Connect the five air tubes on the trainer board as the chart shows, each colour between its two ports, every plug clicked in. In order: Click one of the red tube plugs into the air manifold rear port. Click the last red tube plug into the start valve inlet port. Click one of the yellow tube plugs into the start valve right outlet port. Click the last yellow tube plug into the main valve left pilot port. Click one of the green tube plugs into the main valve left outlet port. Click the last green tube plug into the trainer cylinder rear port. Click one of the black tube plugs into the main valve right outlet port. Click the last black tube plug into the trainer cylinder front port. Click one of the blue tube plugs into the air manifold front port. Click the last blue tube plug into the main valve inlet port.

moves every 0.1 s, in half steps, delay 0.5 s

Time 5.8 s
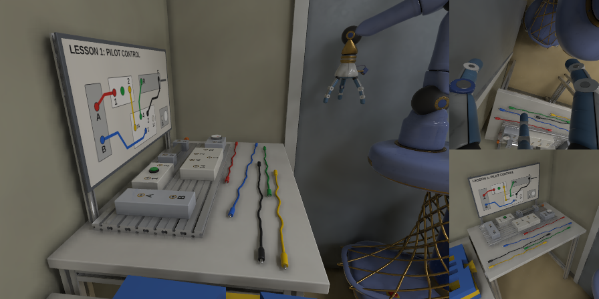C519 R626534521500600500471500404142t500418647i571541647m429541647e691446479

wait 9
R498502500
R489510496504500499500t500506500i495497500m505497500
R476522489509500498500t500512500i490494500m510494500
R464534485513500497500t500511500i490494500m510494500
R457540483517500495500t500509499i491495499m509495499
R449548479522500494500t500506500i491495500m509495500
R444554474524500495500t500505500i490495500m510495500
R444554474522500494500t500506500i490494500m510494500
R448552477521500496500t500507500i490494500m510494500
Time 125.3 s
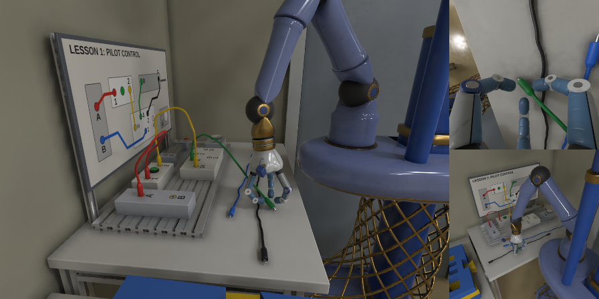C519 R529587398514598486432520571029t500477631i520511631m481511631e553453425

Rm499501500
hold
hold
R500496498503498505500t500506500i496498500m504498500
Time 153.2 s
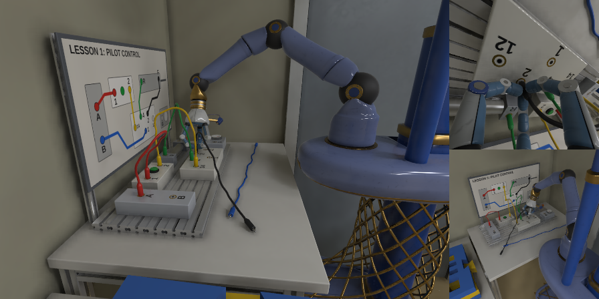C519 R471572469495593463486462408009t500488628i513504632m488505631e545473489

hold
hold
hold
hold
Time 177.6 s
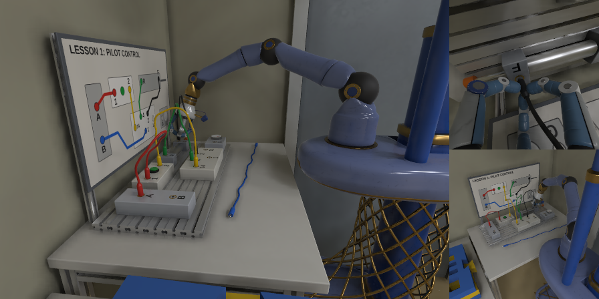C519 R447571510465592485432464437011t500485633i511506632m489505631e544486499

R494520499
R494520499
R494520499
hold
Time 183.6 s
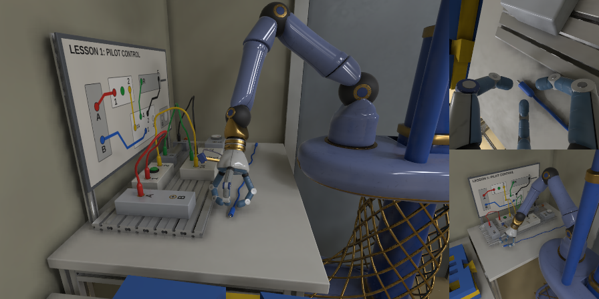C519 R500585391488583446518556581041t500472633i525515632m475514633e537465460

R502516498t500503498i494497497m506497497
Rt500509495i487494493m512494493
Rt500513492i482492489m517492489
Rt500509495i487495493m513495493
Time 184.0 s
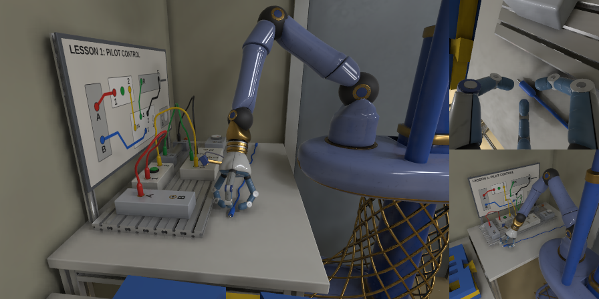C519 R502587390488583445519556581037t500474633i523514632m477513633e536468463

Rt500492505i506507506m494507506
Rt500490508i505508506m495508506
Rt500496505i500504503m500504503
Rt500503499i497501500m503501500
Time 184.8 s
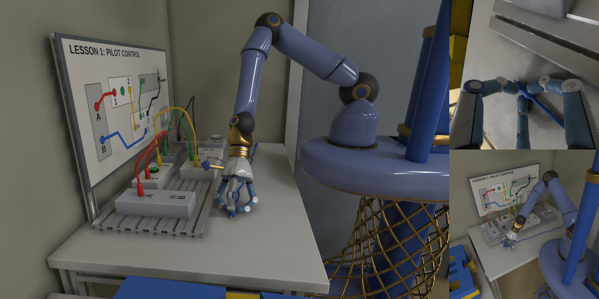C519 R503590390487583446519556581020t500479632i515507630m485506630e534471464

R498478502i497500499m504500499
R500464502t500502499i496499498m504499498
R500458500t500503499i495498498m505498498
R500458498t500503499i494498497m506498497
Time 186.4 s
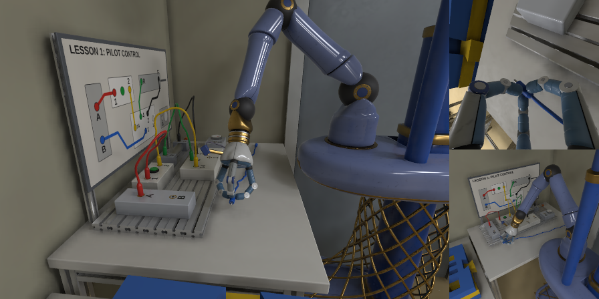C519 R503580390487583445519556581010t500489629i513505631m487506632e541460459

hold
Ri488499492
Rm512497491
hold
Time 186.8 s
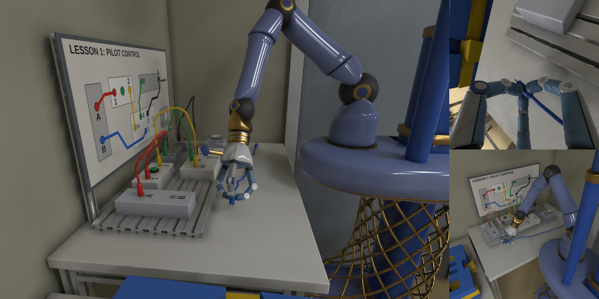C519 R503580390487583445519556581010t500489629i513505632m487506632e541461459

hold
hold
Ri488499492m513497491
hold
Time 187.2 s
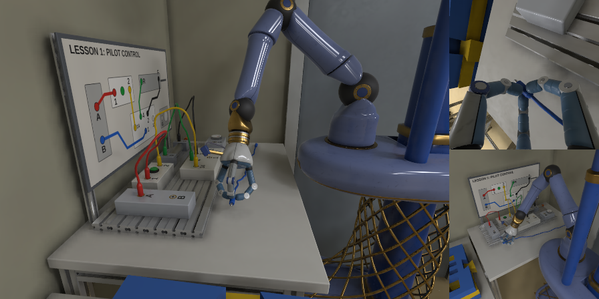C519 R503580390487583445519556581010t500489630i513505632m487506632e541461459

Rt500499501i487499492
hold
hold
hold
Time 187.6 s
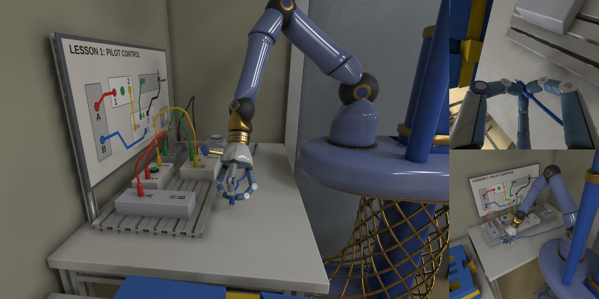C519 R503580390487583445519556581010t500489630i513505631m487506632e541461459

hold
hold
Rt500500501m513497490
hold
hold
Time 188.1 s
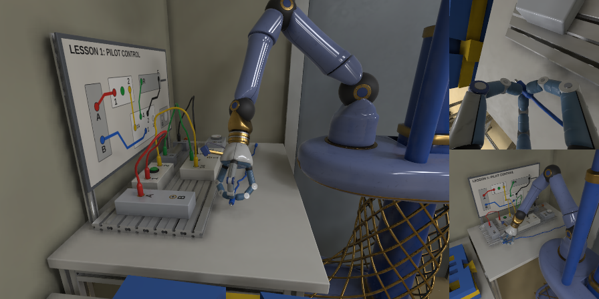C519 R503580390487583445519556581011t500488630i512505631m487506632e541461459

Rm513498491
hold
R501498496510504500500i488499492
R500496490525510497500t500499501
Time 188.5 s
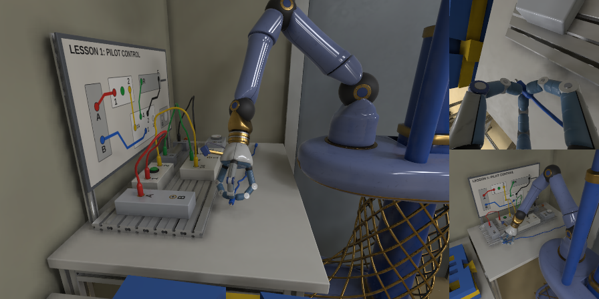C519 R503580390487583445519556581011t500488630i512505631m487506632e541461459

R495492483535510501500
R489486482541508508500
R484484487544504515500i487499492
R480480486545496519500
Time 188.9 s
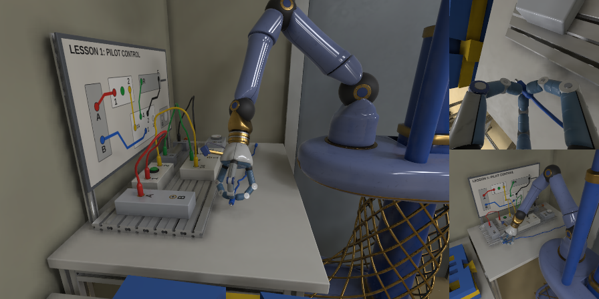C519 R503580390487583446520555581011t500488630i512506631m487506632e541461459

R478478487545490519500
R473478490545484519500
R469478492545480519500i488499492
R467478493543480517500
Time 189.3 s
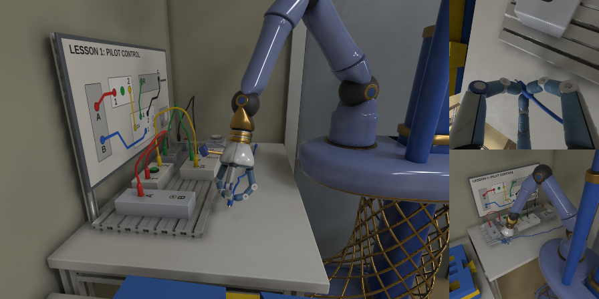C519 R501579387481594473523531592011t500487631i512506631m487506632e554452424

R464476495544478515500
R460476498544476513500
R457476499543474511500i487499492
R453476499544474507500
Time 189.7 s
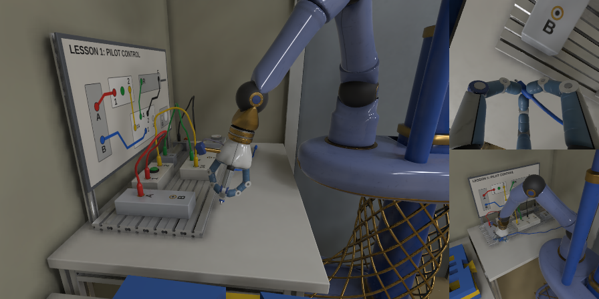C519 R495574386470595500510503599011t500487631i512506631m487506632e569456400

R451474500542474503500i488499492e494544468
R447476501541474500500e484540478
R444478505539472498500
R442482503538472493500i488498492
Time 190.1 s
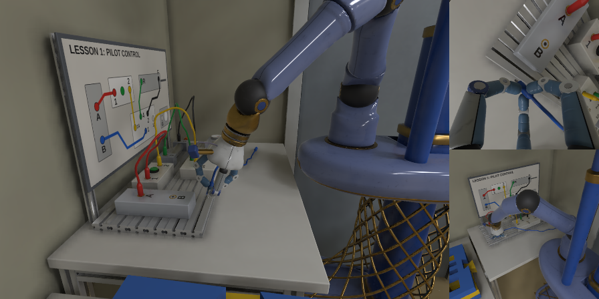C519 R487569386460589522493473596011t500487631i512506631m487506632e576465387

R447490501533476490500
R451500500527478489500
R466512495516486493500
R483522492506494499500i489496492
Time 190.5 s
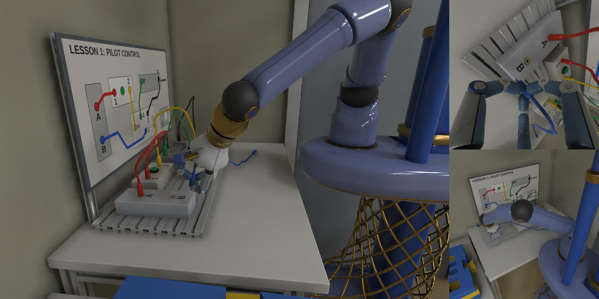C519 R475564387454580539475447581012t500487631i512507631m487506632e572474382

R495520493
Rm514499490
Rt500501500i490496493
hold
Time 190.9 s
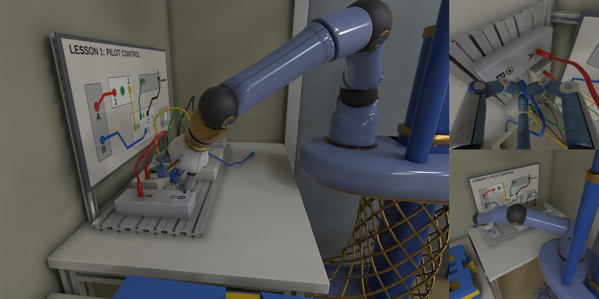C519 R465564387454575547460435564012t500487631i511508631m487506632e564482381

hold
hold
hold
Rm514500491
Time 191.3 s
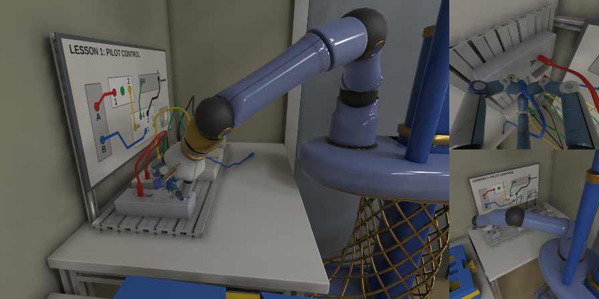C519 R464566386453574547460434563012t500486631i512507631m487506632e564484380

R500502500501502496500
R502504498504506493500
R500508498504510489500
R500508498507512487500
R500510498507512487500
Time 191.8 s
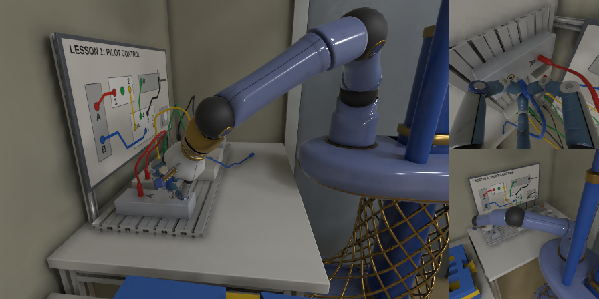C519 R464566386453574547460434564012t500486631i512507631m487506632e564484380

R502510498505512487500i490495493
R502508500505512487500
hold
hold
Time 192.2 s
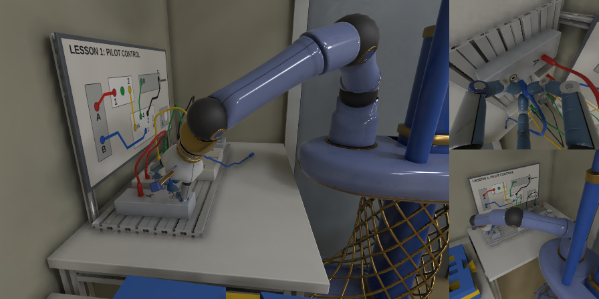C519 R465568386460576551459435564012t500487631i512508631m487506632e561487381

hold
hold
R497502505
R496504509
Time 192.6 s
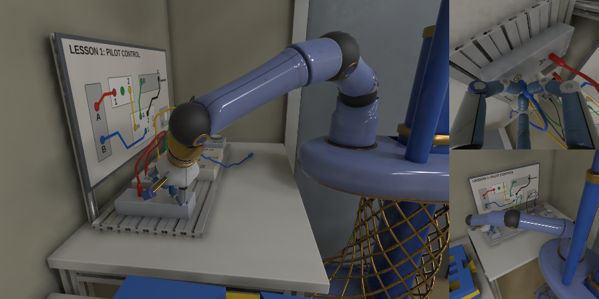C519 R466570386472577557458436565012t500487631i513507631m487506632e553495383

R498506512
R500506510
R501504504
R500504502
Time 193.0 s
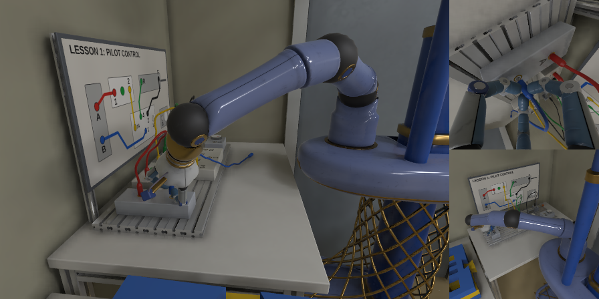C519 R466570386472577557458436565012t500487631i513507632m487506632e553495383

hold
R500504500m513500491
Rt500501500
hold
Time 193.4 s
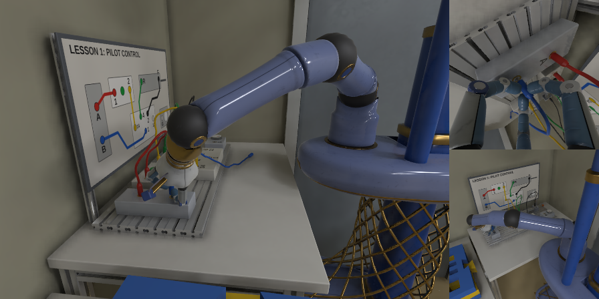C519 R465571388472577557458436565012t500487631i513507632m487506632e553495383

R502504500498500500500m513499492
R502506500489498496500i489494492
R502508500480496490500
R502508498476496489500
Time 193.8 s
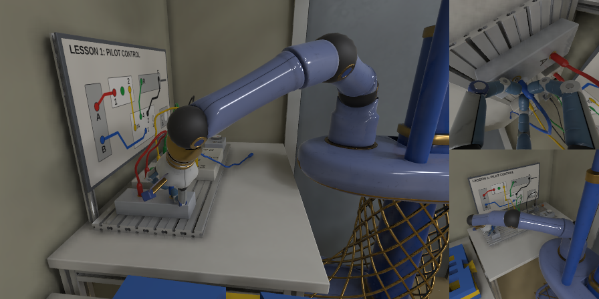C519 R465571388471577557458436565012t500487631i513508632m488507631e553495383

R502510498474496489500
R503510496472496486500t500503497i489493493m508494494
R503508496474496489500
R503508495483498492500
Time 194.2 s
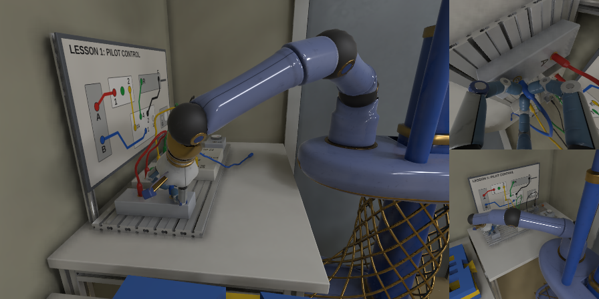C519 R465571388472580553457441568012t500488631i514508632m488508631e553493384

Rt500501500i490495494
hold
hold
Rm510498494
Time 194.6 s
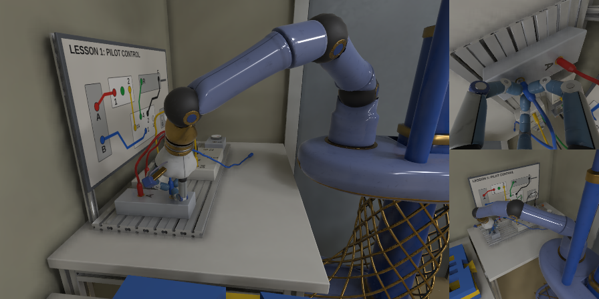C519 R465572388478591536451458576011t500489629i514507631m488508630e550485390

R500504498
R500494498507502497500
R499484496515506497500m511498494
R495478495517506495500
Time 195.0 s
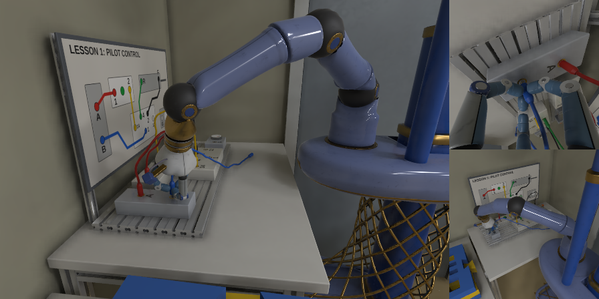C519 R466572387480593532449462578009t500490629i513507631m487506630e549482393

R493480496515506497500
R494490499511504498500m511499494
Ri490497494
hold
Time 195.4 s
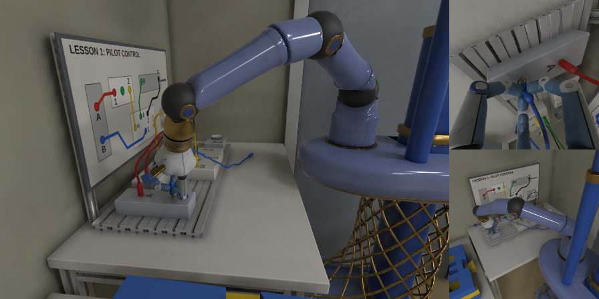C519 R466572387481592535450461577010t500490629i513506631m487505631e549483392

hold
R502504498497498505500
R504508499492494509500
R506510499492494509500
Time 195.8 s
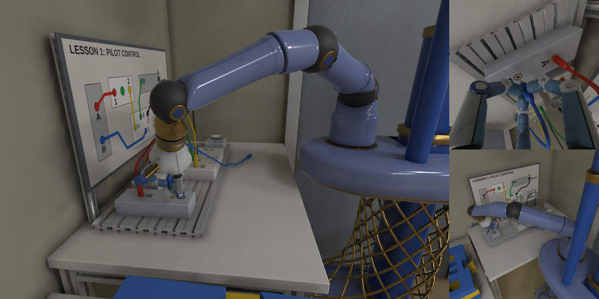C519 R465568386484588544452454575010t500490629i513506631m488506631e546490391

R506508499492494509500
R502506498
R502500500498498502500i489497493
Rm511499493
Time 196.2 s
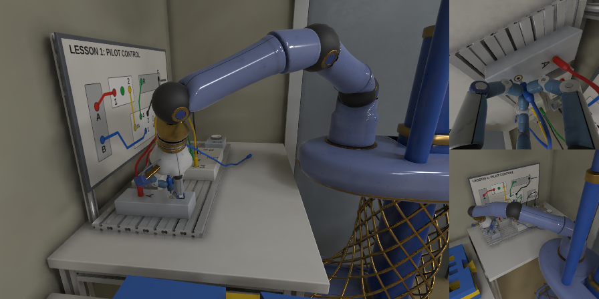C519 R465569386481589541452455575010t500490629i513506632m488506631e548487390

Rt500501500
R500500502
R499502506t499500500
R500506510
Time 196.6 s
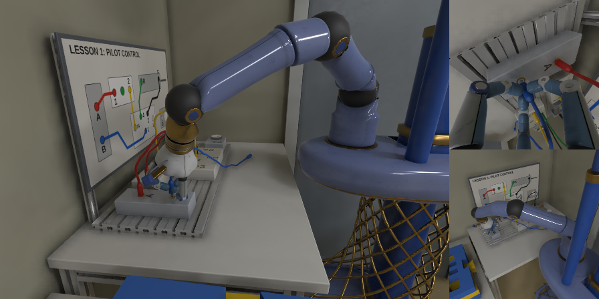C519 R465571386476590537451456575010t500490629i513506632m488506631e551484390

R500506510
R500504508
R501504504
R500506502
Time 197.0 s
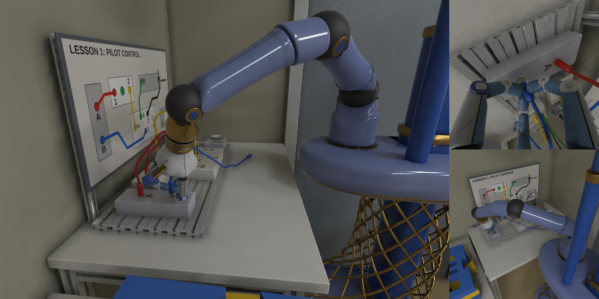C519 R465571386476590537451456575010t500490629i514506632m488506631e551484390

Rm511499493
Ri488497493
hold
hold
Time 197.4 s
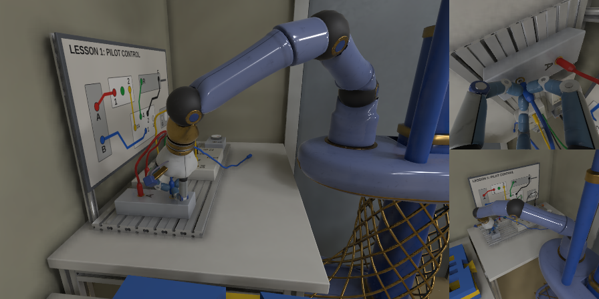C519 R465572388476590537451456575010t500489629i514505631m488506631e551483390

hold
R502504500498500500500t500500501
R502508498495500497500
R500508498495500495500i488498493
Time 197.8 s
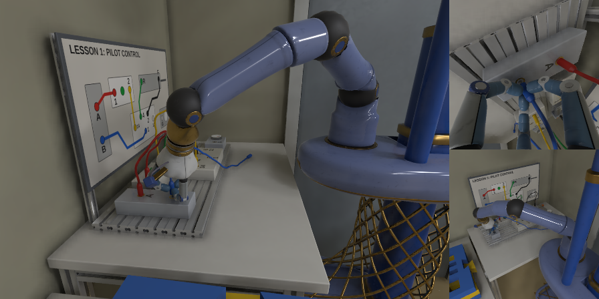C519 R465573388476590537451456575010t500489629i514506631m488506631e550484390

R501508496495500495500
R503508496493500494500
R503508496493498496500t500502498i490496494m508495495
hold
R503508496498500498500
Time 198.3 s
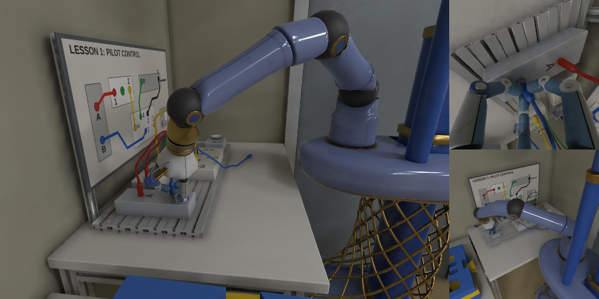C519 R465573388477591535451458576010t500489630i514506631m488507630e550483391

hold
hold
hold
hold
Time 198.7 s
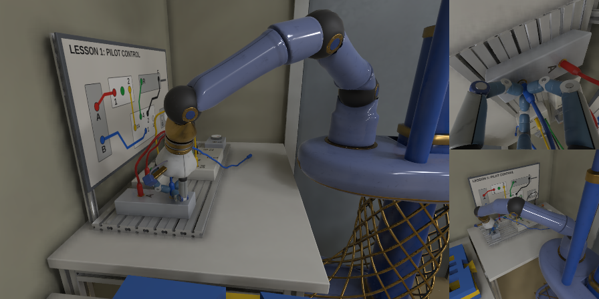C519 R466574388479593531449462577010t500490629i513506631m488507630e549482393

Rm509497495
Ri492497496m508497496
R500506500t500501500i496498498m504499498
Rt500499500i500500501m500500501
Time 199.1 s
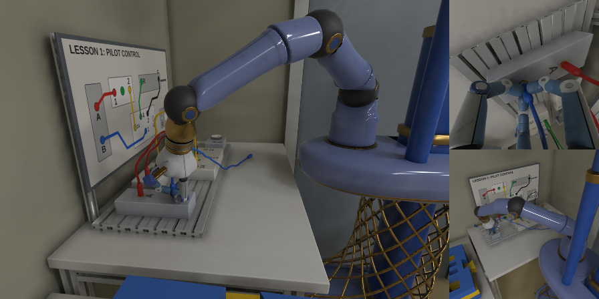C519 R466574387480593531449463578009t500490629i513506631m488506630e549483393

Ri501501500m499501500
R500506500t500497500i502501500m498501500
hold
Rt500498500i501501500m499501500
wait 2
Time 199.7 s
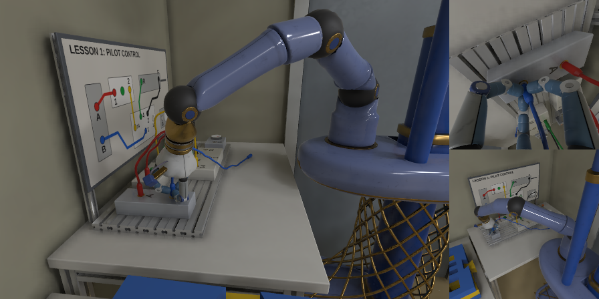C519 R466574387480593531449463578010t500490629i513506631m487506630e548483393

hold
Ri499500500
R499494504
R496486507498500500500
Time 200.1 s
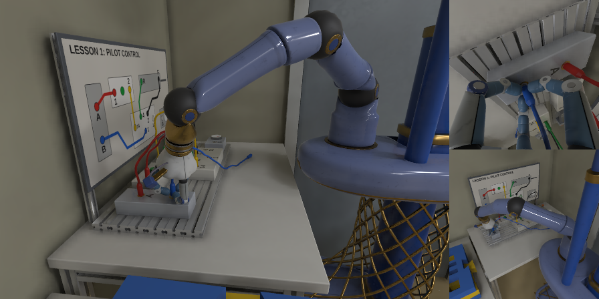C519 R466575387480593531449463578014t500487629i515507631m485507631e548483393

R494482509
R494482509498502500500t500497501i501500500
R496488507t500497502i501501501m500501501
Rt500497502
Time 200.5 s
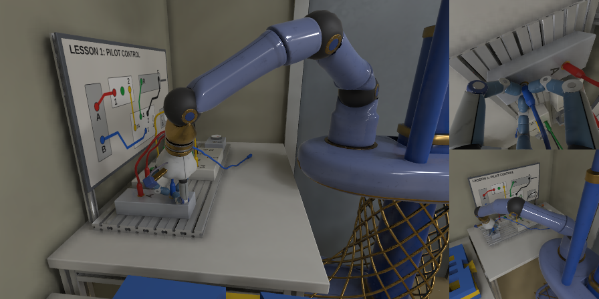C519 R466574387480593531449463578015t500487629i515507631m485507631e548483393

hold
Rt500499501
Rt500500502i499500501m500500501
Rt500499502i496498501m503498501
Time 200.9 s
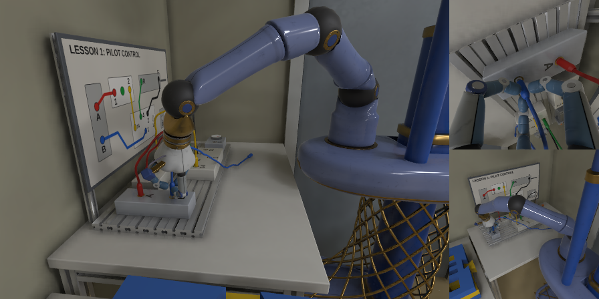C519 R465571389480593530450464579017t500484630i515508631m485508631e548481395

hold
Ri495498500m504498500
R500498500i495498500m505498500
Rt500501499i499500499m501500499
Rt500506496i493496494m507496495
